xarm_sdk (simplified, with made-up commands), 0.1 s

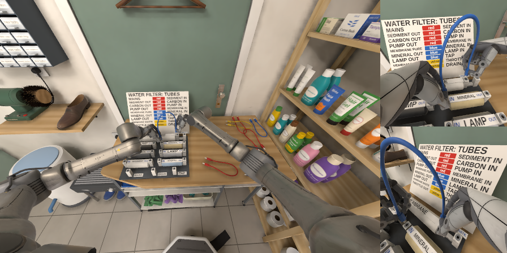R 711 132 957, -26 48 -84, 90 45 -3, 0, tips 18 39 122, 19 63 123, 7 48 68, -11 47 60. L 636 217 961, 10 -50 -86, -96 -27 4, 0, tips 18 -39 122, 19 -63 123, 7 -49 68, -11 -46 60. Base. Head 3 43. Camera 139 9 1535, 72 4 -69, 6 -100 0
right.set_servo_cartesian([711.5, 131.6, 956.6, -178.3, -33.1, 115.5])
right.set_gripper_position(4)
right.move_thumb(17.8, 38.9, 122.0)
right.move_index(19.0, 62.8, 123.2)
right.move_middle(7.2, 48.2, 67.9)
right.move_ring(-11.2, 46.8, 60.2)
left.set_servo_cartesian([635.7, 217.4, 961.0, 177.1, -30.6, -72.6])
left.set_gripper_position(3)
left.move_thumb(17.9, -39.3, 121.7)
left.move_index(19.5, -63.1, 123.2)
left.move_middle(6.9, -48.7, 67.6)
left.move_ring(-11.2, -46.4, 60.1)
base.move(0.0, 0.0, 0.0)
head.move(3.5, 43.2)

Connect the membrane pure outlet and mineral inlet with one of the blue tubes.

right.set_servo_cartesian([712.2, 130.0, 948.3, -178.6, -33.1, 115.3])
right.move_thumb(20.6, 64.7, 108.9)
right.move_index(24.1, 38.5, 107.9)
right.move_middle(7.2, 48.1, 67.8)
right.move_ring(-11.1, 46.1, 60.0)
left.set_servo_cartesian([635.0, 216.7, 951.9, 177.3, -30.6, -72.6])
left.set_gripper_position(0)
left.move_thumb(22.8, -65.3, 107.8)
left.move_index(23.5, -40.1, 109.2)
left.move_middle(6.9, -47.9, 68.2)
left.move_ring(-11.1, -45.8, 60.3)
